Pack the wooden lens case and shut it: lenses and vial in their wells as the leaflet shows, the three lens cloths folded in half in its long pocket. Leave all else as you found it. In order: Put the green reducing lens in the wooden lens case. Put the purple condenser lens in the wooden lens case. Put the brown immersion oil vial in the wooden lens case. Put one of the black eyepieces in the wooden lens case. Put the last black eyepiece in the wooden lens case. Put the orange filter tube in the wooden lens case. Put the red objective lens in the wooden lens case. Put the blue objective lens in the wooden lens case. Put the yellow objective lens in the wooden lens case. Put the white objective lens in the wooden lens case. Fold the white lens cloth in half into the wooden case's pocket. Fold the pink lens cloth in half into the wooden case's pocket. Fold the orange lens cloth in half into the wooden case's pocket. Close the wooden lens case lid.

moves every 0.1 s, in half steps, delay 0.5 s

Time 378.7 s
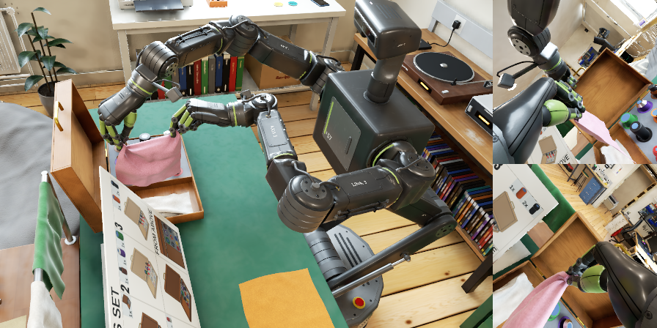C544 R436661428487599496421487440000t515541626i525549625m505548626r490543556l478542551e504628507 L469662439433571479573568495000t515455625i526450626m506448627r490458556l478458551e540647373

R506530503 L506530503
R506530503 L508532502501500497500
R507532501503500501500 L509532500
R507530496 L507530496501500497500e502510495
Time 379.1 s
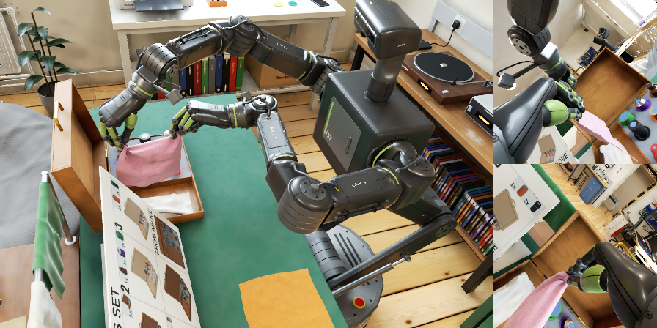C544 R436664429487599496421487440000t515541626i525549625m505548626r490543556l478542551e504629508 L469664439433571479573568495000t515455625i526450626m506448627r490458556l478458551e539648373

R508528489 L508528489
R509526484502500499500 L509526484
R511524478 L509524479501500497500
R510524476e501502477 L510522476
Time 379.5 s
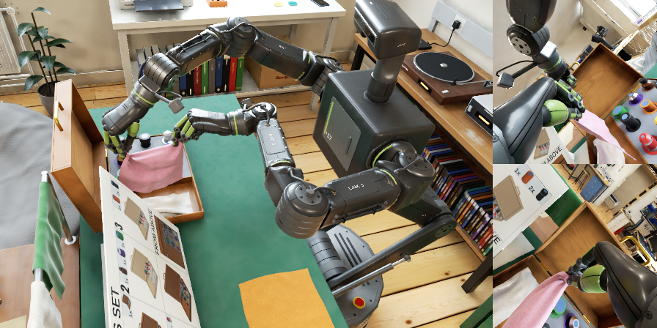C544 R437671429487599497421488439000t515541626i525549625m505548626r490543556l478542551e503631510 L470671440434572480574567495000t515455625i526450626m506448627r490458556l478458551e539652373

R510524476502500499500e501506477 L510522476501500497500
R511520478e498510476 L508522477
R509522479e499512478 L508522477501500497500
R508522477503500501500 L508524477
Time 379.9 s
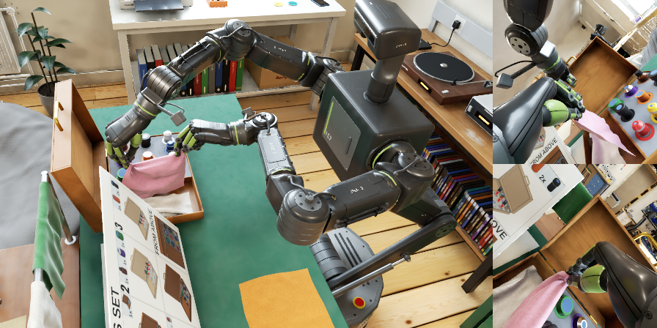C544 R438677426488599499421489439000t515541626i525549625m505548626r490543556l478542551e502633507 L472678436435574480576565496000t515455625i526450626m506448627r490458556l478458551e540655370

R510522476 L508522477501500497500
R510522476 L510522476
R509524479 L510522476501500497500
R509522479502500499500 L509522479
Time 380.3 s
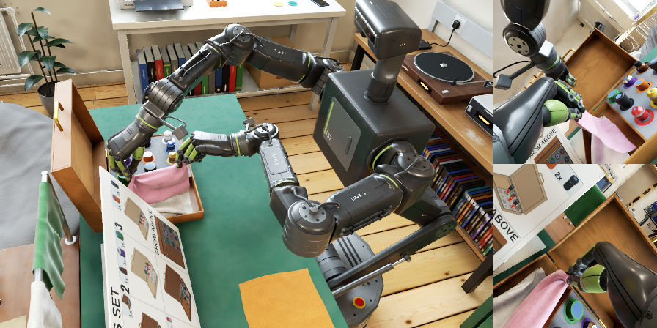C544 R440683421488599500421490439000t514541626i525549625m505548626r490543556l478542551e503634503 L473683431436575481577564496000t515455625i526450626m506448627r490458556l478458551e543658365

R508518482 L506518483
R507514484 L506514485
R506510490 L506510490501500497500
R504506495 L503506494
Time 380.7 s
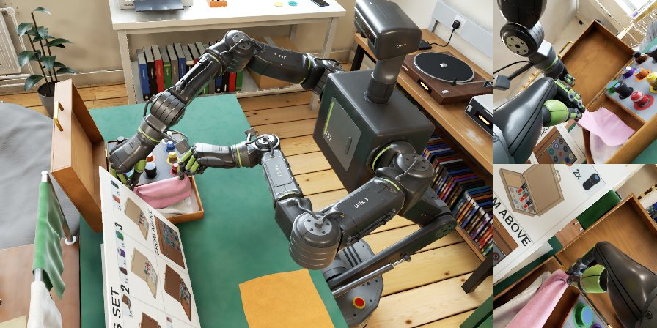C544 R441688416488599501421491439000t514541626i525549625m505548626r490543556l478542551e503637498 L475688426438576481578563496000t515455625i526450626m506448627r490458556l478458551e546661361

Le503496496
hold
hold
hold
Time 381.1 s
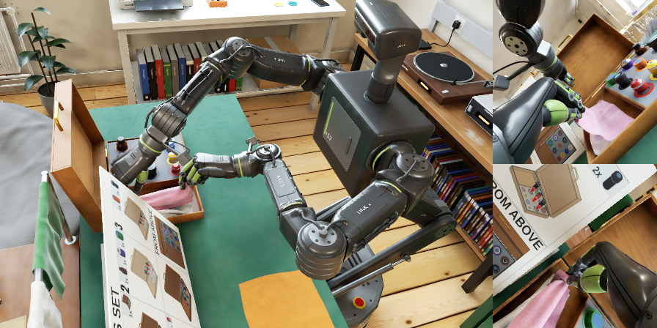C544 R443692412489599502421492439000t514541625i525549625m505548626r490543556l478542551e503639494 L476692423439577481578562496000t515455625i526450626m506448627r490458556l478458551e549663358

hold
hold
hold
R501496502
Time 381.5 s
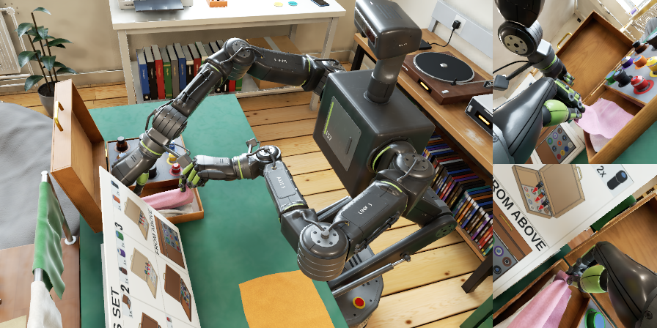C544 R443692412488599502421492439000t514541625i525549625m505548626r490543556l478542551e503639494 L476693422439577482579562496000t515455625i526450626m506448628r490458556l478458551e549663357

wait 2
R502498504 L503498501
hold
R501500502 L503500501
R502502499 L502504499
R503508496502500499500 L501508497501500497500
R503512496 L502514495
R503516496 L501518497503500496500
R502518499 L501520502502500495500
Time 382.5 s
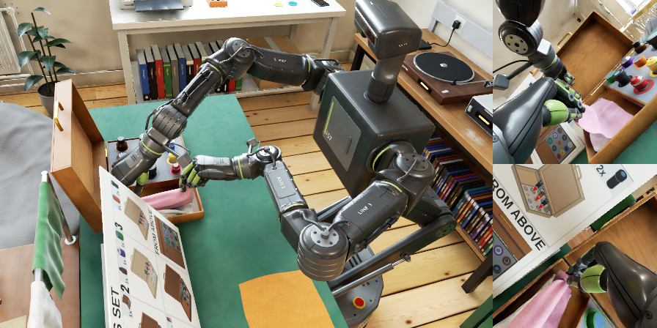C544 R443692412488599502421492439000t514541625i525549625m505548626r490543556l478542551e503639494 L476693422439577482579562496000t515455625i526450626m506448628r490458556l478458551e549663357

R500518504502500499500 L499518507502500495500
R499518510 L496516514502500495500
R498516513 L495514516502500495500
R496516514502500499500 L495512519502500495500e487498514
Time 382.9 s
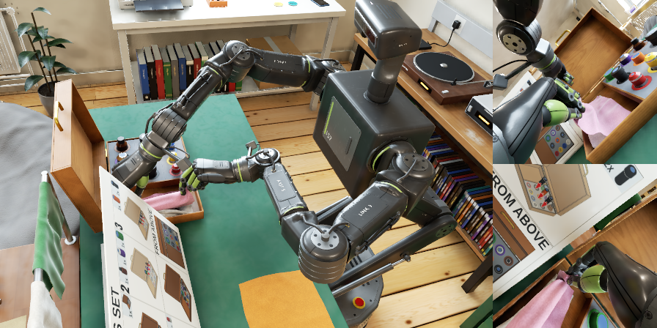C544 R443695411489599502421493439000t514541625i525549625m505548626r490543556l478542551e503641493 L476696421440578482580560497000t515455625i526450626m506448628r490458556l478458551e550664357

R497514515 L496512518502500495500
R495512516 L495512519502500495500
R496512518 L495510521502500495500
R495510521502500499500 L496508523502500495500
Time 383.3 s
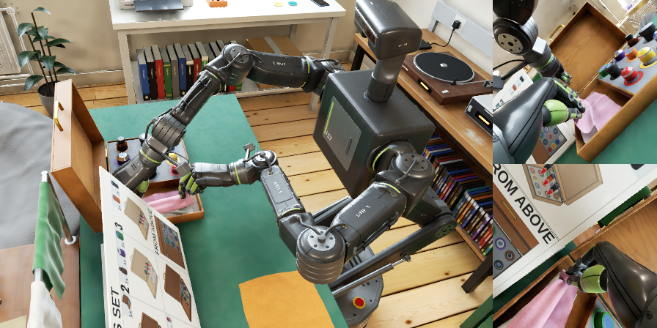C544 R442699413490599503421494439000t514541625i525549625m505548626r490543556l478542551e502643493 L475700423444581483582557498000t515455625i526450626m506448628r490458556l478458551e548666359

R495508521 L495506521502500495500
R496506518502500499500 L494504522502500495500
R496506518e499498507 L495504521502500495500
R496504518 L496504518
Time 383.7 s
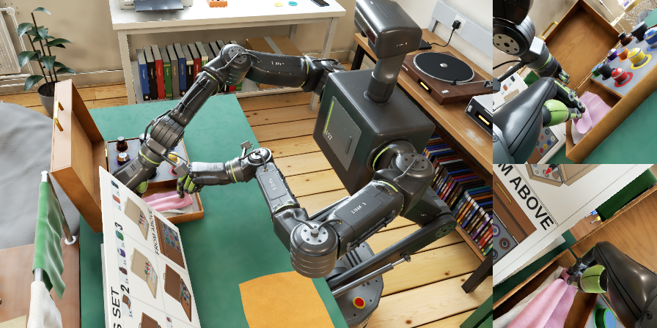C544 R441703416490599504421495439000t514541625i525549625m505548626r490543556l478542551e501644495 L474703427447584484585553498000t515455625i526450626m506448628r490458556l478458551e545667362

R498502513 L499502514501500497500
R499500507 L499500510
R500500504
L501498502
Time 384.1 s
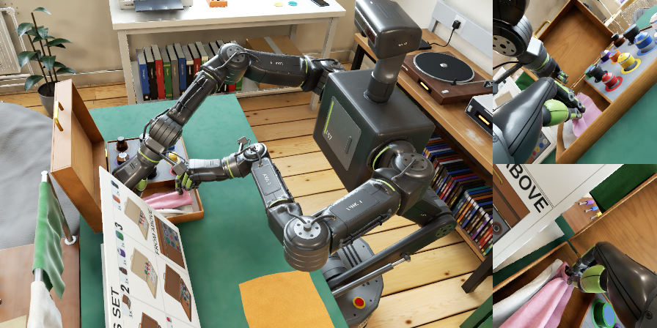C544 R440705420491599506421496439000t514541625i525549625m505548626r490543556l478542551e500644498 L473705432451586485587549499000t515455625i526450626m506448628r490458556l478458551e543668366

hold
hold
hold
R503492501 L503492501
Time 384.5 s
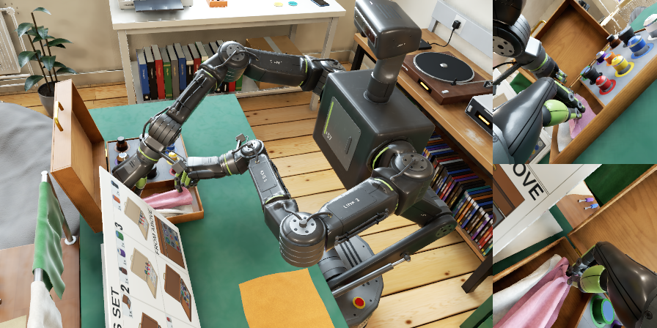C544 R439706422491599505421496439000t514541625i525549625m505548626r490543556l478542551e500644499 L472706434452587485588548499000t515455625i526450626m506448628r490458556l478458551e541668368

R502486499500502500500 L504486498
R503480496497502499500 L504478495e503486494
R504474495496502500500 L505474493499500503500e503482494
R504470495496502500500 L505472493e503480494
R504470495497504499500 L506472494498500501500
R503466494495504498500 L505466493499500503500
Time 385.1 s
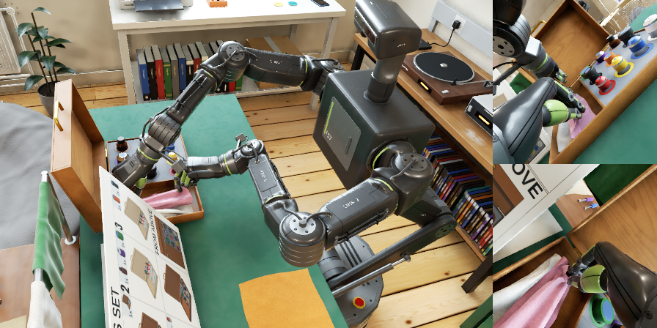C544 R439705422491599506421496439000t514541625i525549625m505548626r490543556l478542551e500644499 L472705434452587486588548499000t515455625i526450626m506448628r490458556l478458551e542667368

R503468494495502498500 L505468493499500503500
R503468496496502500500 L505470493499500503500
R504470495496502500500 L505470493
R506472490495502498500 L507472487499500503500
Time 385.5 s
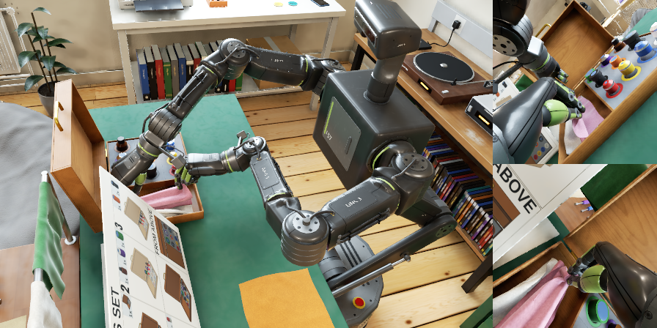C544 R439700421491600503420495440000t514541625i525549625m505548626r490543556l478542551e501641499 L473700432451586485587549499000t515455625i526450626m506448628r490458556l478458551e542663366

R506474485495504498500 L508474482
R506476483496504500500 L509478479499500503500
R509478479496502500500 L508480477499500503500
R511484478496502500500 L510486476499500503500e518492479
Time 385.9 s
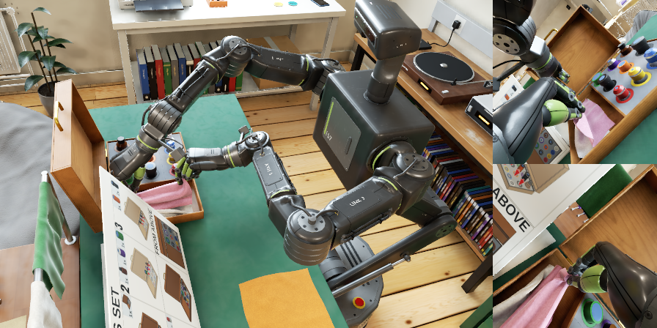C544 R440693419492600500419493442000t514541626i525549625m505548626r490543556l478542551e501639500 L473694430450585485586551499000t515455625i526450626m506448628r490458556l478458551e544661364

R509492479495502498500 L510494476499500503500e517494481
R506504483495502498500 L509506479
R507516484496502500500 L506518483499500503500
R507520487496502500500 L506520485
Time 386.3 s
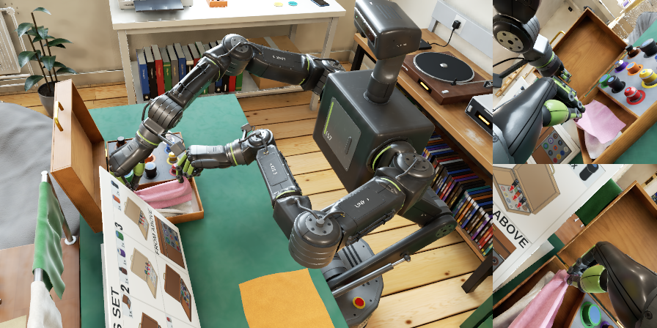C544 R441689416493600496417492444000t514541626i525549625m505548626r490543556l478542551e502638498 L475689426448584484585553499000t515455625i526450626m506448628r490458556l478458551e547659360

R506516490497502499500 L506514490
R503510494497502499500e503502489 L505510493
R504506498 L503506496
R503500501 L502502499
